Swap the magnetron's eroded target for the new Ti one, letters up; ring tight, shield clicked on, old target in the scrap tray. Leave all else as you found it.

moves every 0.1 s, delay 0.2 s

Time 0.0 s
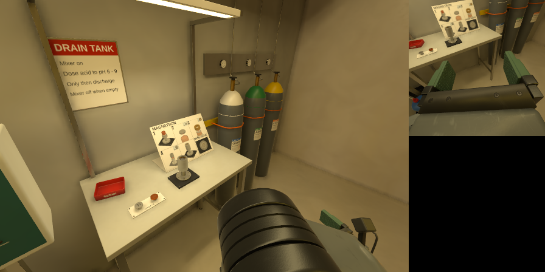C525 R570603327474507596596491527094e516546274 E464526

hold
B503500496
B511500485
B521499470
B531499456
B540498445
R500500500 B546497436
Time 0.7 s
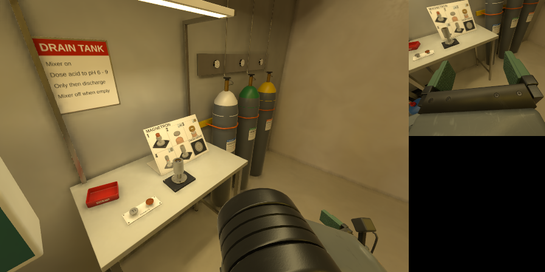C525 R570603327474507596596491527094e517546273 E464526

B551497429
R501500500 B553496428
B553497429
B550497433
B545497439
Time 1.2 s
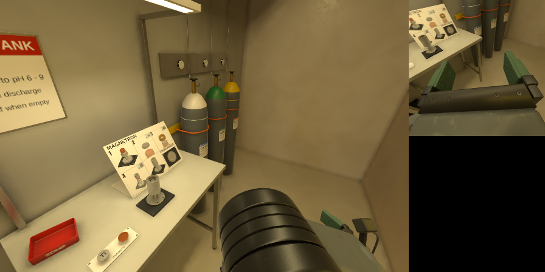C525 R570603327474507596596491527094e518546271 E464526

B539498446
R500500500 B531499460
B521499474
B510499486
R500500499
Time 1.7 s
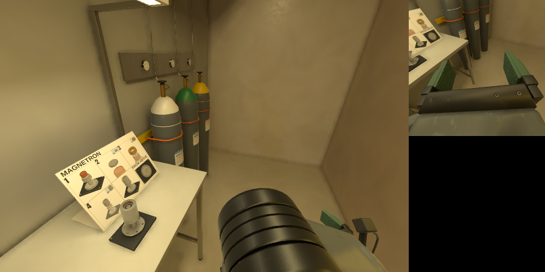C525 R570603327474507596596491527094e517546273 E464526

hold
hold
R500500501
hold
hold
E501500
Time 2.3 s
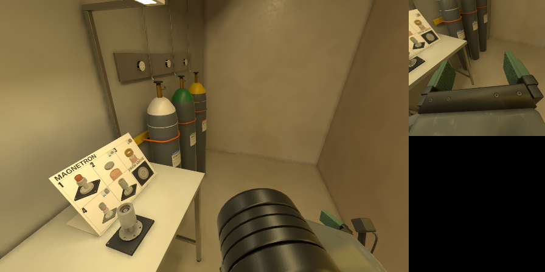C525 R570603327474507596596491527094e516546274 E464526

E514507
E541521
E574539
E601552
E612557
E603552
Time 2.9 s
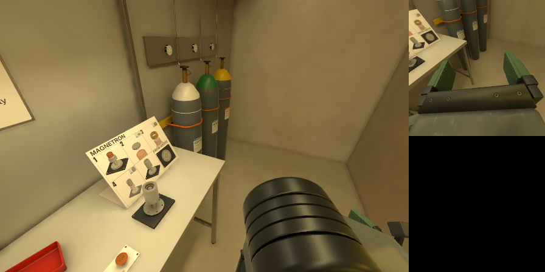C531 R588600312492507599599491508094e525544270 E475531

E575539
hold
hold
hold
hold
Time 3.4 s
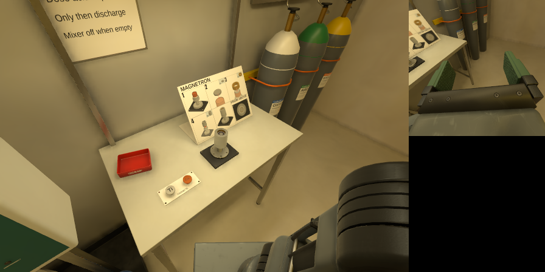C544 R616595269535507593593491466094e542539257 E500544

hold
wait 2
R501501507493497498500
R503503514485494495500
R504505523477489491500
R505507528470485487500
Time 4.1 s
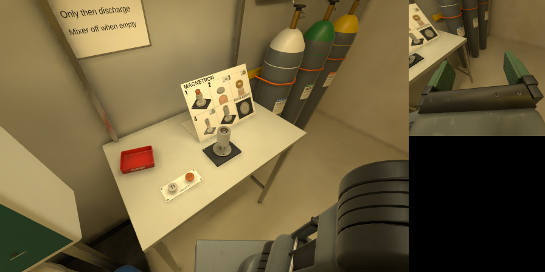C544 R617595270534513593594486468094e541538257 E501544

R504507532467481483500
R502507532467479481500
R502506532468477478500
R501505532471475477500
R499505532474473475500
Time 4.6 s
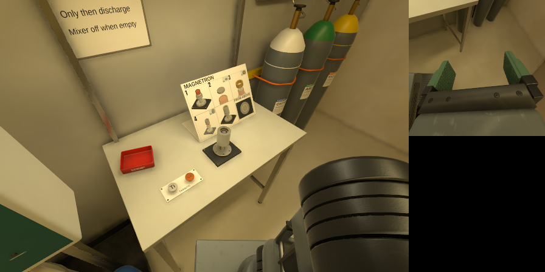C544 R619599286515556581587454516094e534539259 E501544

R498504531476472475500
R497503532478471475500
R495503533479469474500
R494503533481468474500
R493503533483468474500
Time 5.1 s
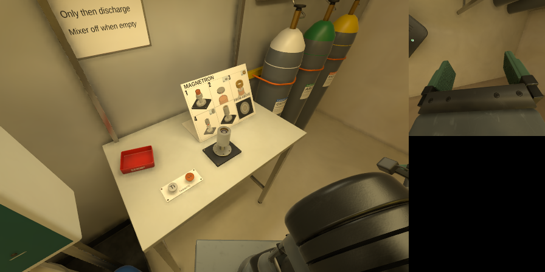C544 R618601303513583555538445574094e532539255 E501544

R492502532485468475500
R489502533485466475500
R487502533486465475500
R487502534488465475500
R485501533489465475500
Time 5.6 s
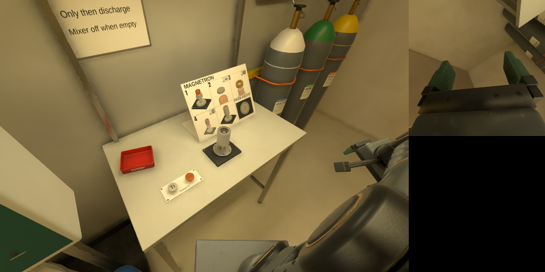C544 R614603321526588539463472588094e534539252 E501544

R483501533489465475500
R481500533490465475500
R479500533490464476500
R477501533490464477500
R475502532491464478500
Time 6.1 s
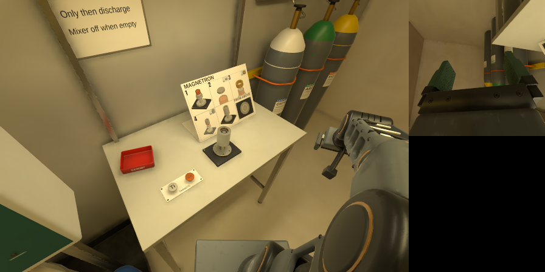C544 R605603339540581543413518546094e537539251 E501544

R473502531491464478500
R470501531490463478500
R468501530489463479500
R467501529488463479500
R465501527488463479500
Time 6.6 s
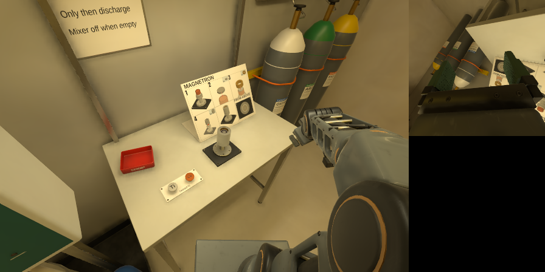C544 R590604357538574556422558477094e540539254 E501544

R463502526489463478500
R461502525489464478500
R459502524489464477500
R457502522489464476500
R456502520489465475500
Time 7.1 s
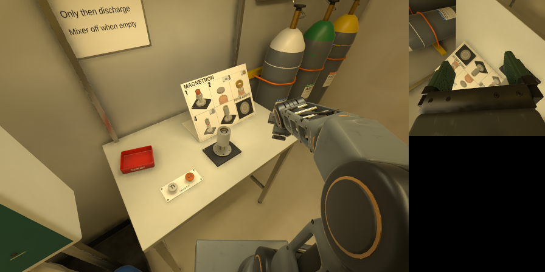C544 R569604371528573563484568428094e542539260 E501544

R456502518489466475500
R454502516490467474500
R452501514491467472500
R451502513491468471500
R454506511492471472500
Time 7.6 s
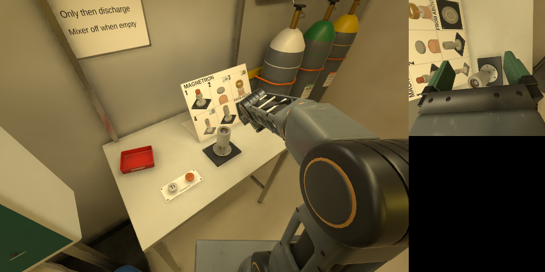C544 R545606381523574564560540431094e541539269 E501544

R460510508494476476500
R474514504496484484500
R489516502498493493500
R498511501
hold
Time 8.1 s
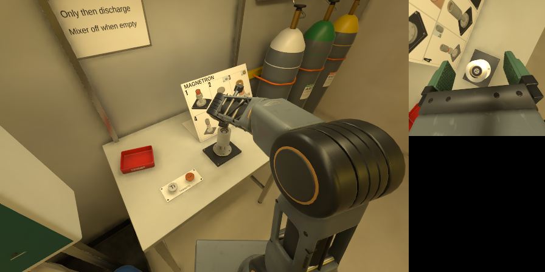C544 R525610385526571565593500462094e536541278 E501544

hold
hold
R498507501501500500484
R496515502
R495523503
R496527503
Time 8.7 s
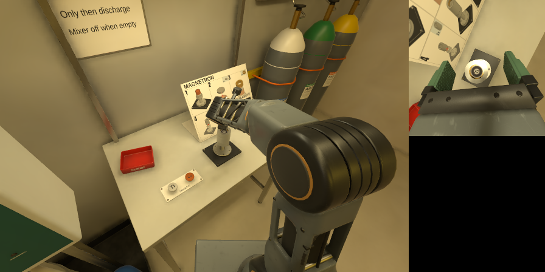C544 R525613386526571566593500463094e535542279 E501544

R497529501
R498528500
R499523500
R500516500
R501509500
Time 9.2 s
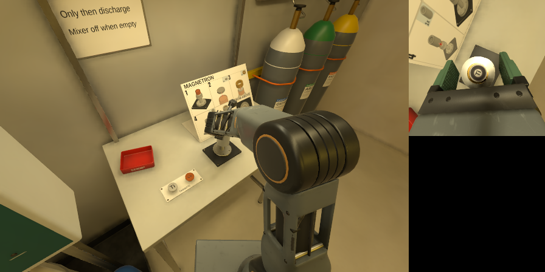C544 R523628387526571566593500463078e532545287 E501544

hold
hold
R500500499500500500467
hold
R500500500
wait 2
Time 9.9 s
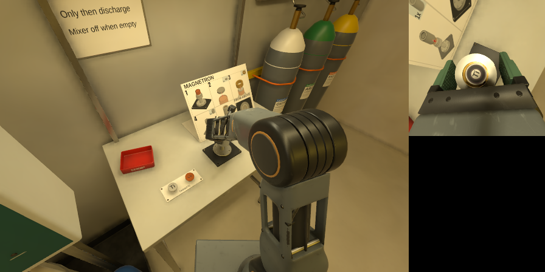C544 R523632387526571566593500463078e531546289 E501544

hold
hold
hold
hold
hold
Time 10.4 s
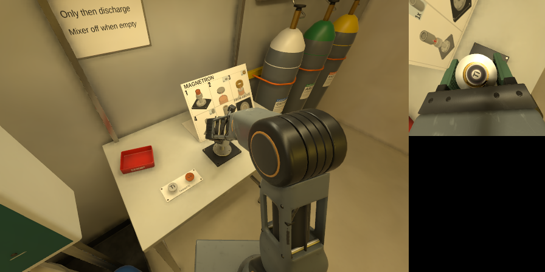C544 R523632387526571566593500463059e531546289 E501544

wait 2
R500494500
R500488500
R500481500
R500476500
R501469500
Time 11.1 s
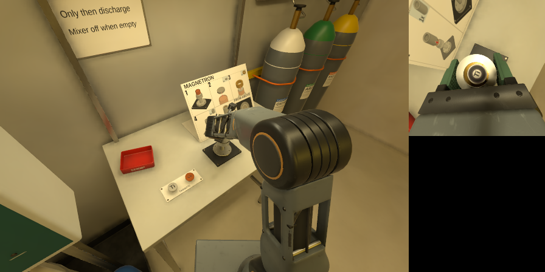C544 R523629387526571566593500463059e532545288 E501544

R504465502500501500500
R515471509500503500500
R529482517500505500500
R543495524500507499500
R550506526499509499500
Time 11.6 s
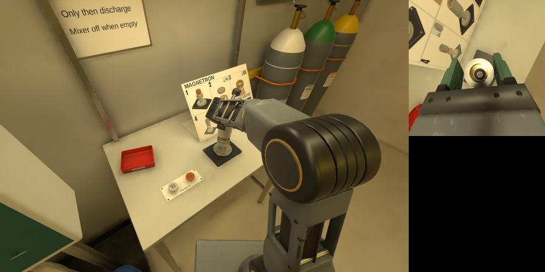C544 R526614389526571565592502461049e535543282 E501544

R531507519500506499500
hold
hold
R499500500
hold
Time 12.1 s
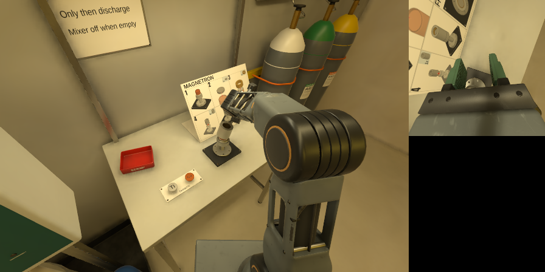C544 R541615398533571562588501453045e537546289 E501544

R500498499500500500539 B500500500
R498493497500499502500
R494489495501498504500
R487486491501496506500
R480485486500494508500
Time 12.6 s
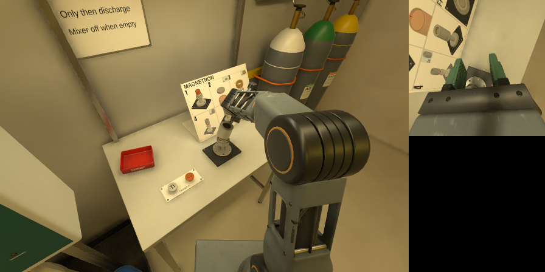C544 R540613397531571563589502454045e537545288 E501544

R476490482500494509500
R476497482500494509500
R481501485499495507500
R487501490499497505500
R494501495
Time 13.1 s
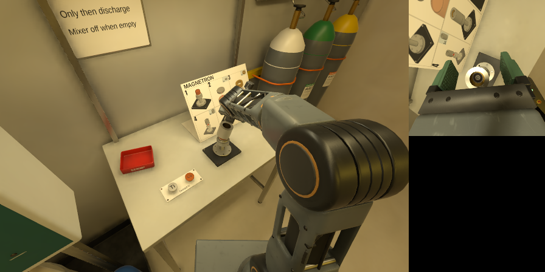C544 R529608389514574566591516463084e538541278 E501544

R498501499
hold
hold
R499506500500500500494
R497513500
R495520500
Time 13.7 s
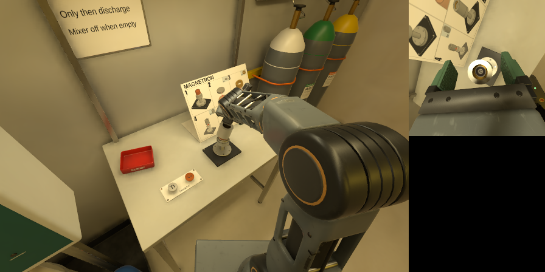C544 R527608387511575565592518464084e538541276 E501544

R495524500
R495525500
R495524500
R496520499
R497515500
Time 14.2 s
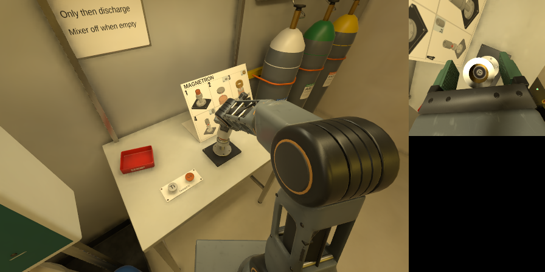C544 R525619387511575565592518464078e536542281 E501544

R499508500
hold
hold
R500499500500500501467
hold
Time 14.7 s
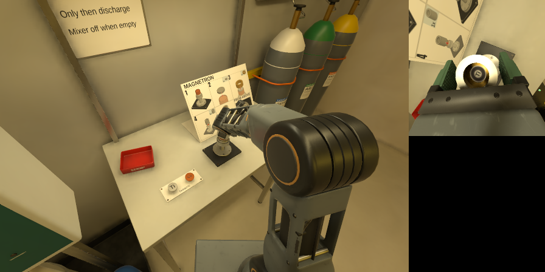C544 R523625387511575565592518464078e535543284 E501544

R500500500
hold
hold
hold
hold
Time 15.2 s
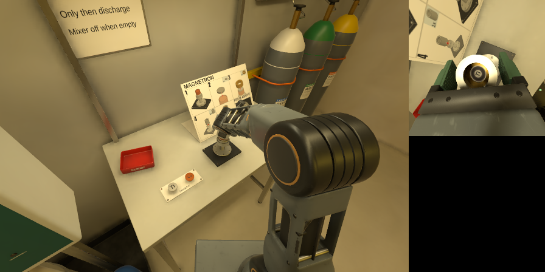C544 R523625387510575565591519464072e535543284 E501544

hold
hold
hold
R500500500501500496500
R499499500501499493500
R499499500500499489500
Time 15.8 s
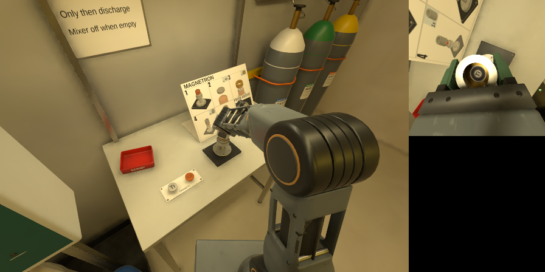C544 R523625387510575565591519464059e535543284 E501544

R499497500500500488500
R499494499501500490500
R499491499500500493500
R500486499500500496500
R501480501
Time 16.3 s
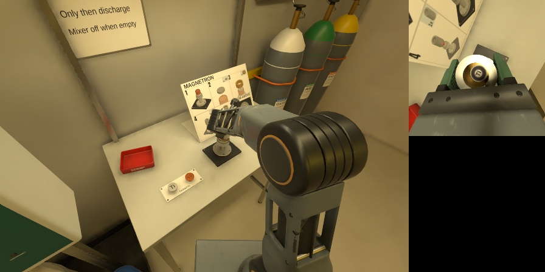C544 R523624387523572566593503465059e533544284 E501544

R507474504500501500500
R515473508500503500500
R529485517500506500500
R541500525500508500500
R547509530500509500500
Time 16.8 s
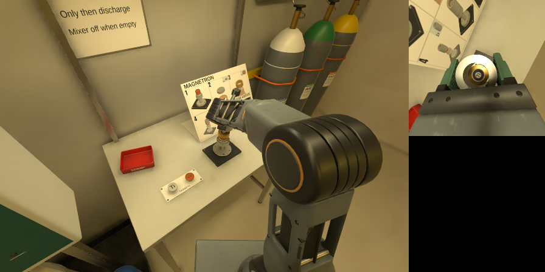C544 R526614389526571566593500463059e535543282 E501544

R548509529501509500500
R547509528501509500500
R548510528500509500500
R547513528500509500500
R547517528501509500500
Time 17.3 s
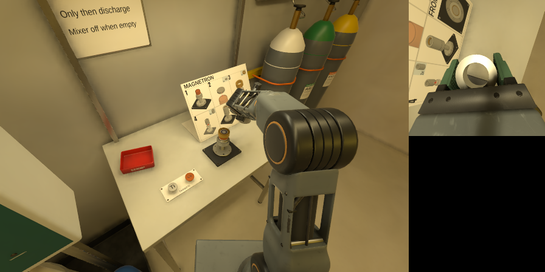C544 R550617403536571561586500448059e538548295 E501544

R543526526501508499500
R537534522500507499500
R527542517500506500500
R519548512501504500500
R510547506
